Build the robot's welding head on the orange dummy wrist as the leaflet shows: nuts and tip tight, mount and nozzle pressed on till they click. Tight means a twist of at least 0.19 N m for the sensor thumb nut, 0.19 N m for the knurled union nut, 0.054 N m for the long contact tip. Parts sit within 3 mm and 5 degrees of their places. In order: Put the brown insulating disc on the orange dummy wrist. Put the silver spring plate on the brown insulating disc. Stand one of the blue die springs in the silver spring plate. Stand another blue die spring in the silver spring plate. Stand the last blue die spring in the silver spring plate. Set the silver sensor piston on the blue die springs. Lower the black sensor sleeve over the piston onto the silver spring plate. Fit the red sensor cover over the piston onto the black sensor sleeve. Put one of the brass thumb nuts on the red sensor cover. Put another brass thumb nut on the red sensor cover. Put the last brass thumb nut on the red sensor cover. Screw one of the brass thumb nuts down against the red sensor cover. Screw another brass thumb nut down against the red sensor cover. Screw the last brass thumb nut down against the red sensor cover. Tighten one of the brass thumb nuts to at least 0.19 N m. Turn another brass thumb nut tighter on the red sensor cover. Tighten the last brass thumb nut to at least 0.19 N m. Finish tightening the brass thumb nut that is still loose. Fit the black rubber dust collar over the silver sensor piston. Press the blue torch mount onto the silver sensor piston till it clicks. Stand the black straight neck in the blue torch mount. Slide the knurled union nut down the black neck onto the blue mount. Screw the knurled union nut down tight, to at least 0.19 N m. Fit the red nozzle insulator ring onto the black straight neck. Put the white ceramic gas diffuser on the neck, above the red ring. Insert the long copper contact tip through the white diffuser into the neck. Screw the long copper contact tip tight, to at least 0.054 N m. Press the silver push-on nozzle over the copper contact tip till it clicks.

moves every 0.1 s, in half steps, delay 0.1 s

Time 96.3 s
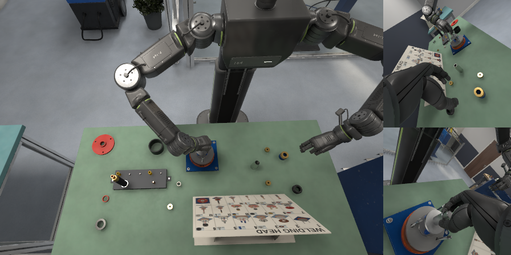C563 R507702330504600503590495544014t512525604i520552605m505552605r492536547l482535542e442632369 L615684321500600500596500528043t513488604i520432605m505433605r491466556l482468550e682622382

R501502502t502515495i498492497m500494497
Rt501505499i499497499m500498499
Rt500499500i500501500m500501500
R500500503t500499500i500501500m500501500
Rt500498500i500502500m500502500
Rt500498500i500502500m500503500
Rt500495500i500506500m500506500r500499501l500500501
Rt500494500i500507500m500506500
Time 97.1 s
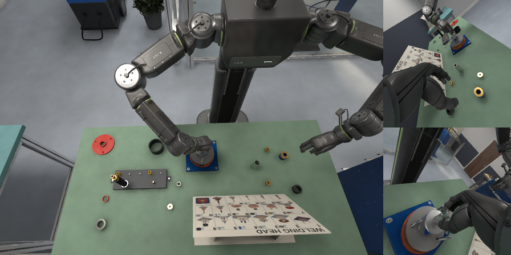C563 R507702330504600503590495544020t512522604i521554605m505555605r492536547l482535542e442632369 L615684321500600500596500528043t513488604i520432605m505433605r491466556l482468550e682622382

Rt500496500i499506500r500499504l500499503
Rl501498505
Rm500501500r500499506
Rl500500503
Rr499500503l500500501
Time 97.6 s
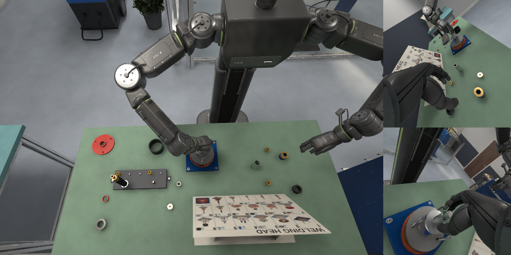C563 R507702330505600503590495544032t512517604i520562605m505561605r492535551l482533547e442632369 L615684321500600500596500528043t513488604i520432605m505433605r491466556l482468550e682622382

Rr500500502l500500501
Rl500500501
hold
Rl500500501
R500496500
R498476501
R498450501t500497500i500503500m500503500
R497424500t500491500i500508500m500509500
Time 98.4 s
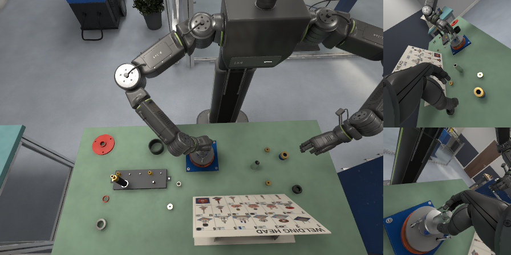C563 R507701330505600503590495544032t512517604i520562605m505561605r492534555l482533550e442631369 L615684321500600500596500528043t513488604i520432605m505433605r491466556l482468550e682622382

R489414502t500486500i500513500m500514500
R451440508500502503500t500483500i500516500m500517500
R409478518t501483500i500517500m500517500e468468552
R373516525500504503500t501486499m500514500
R356540529500506503500i500506499
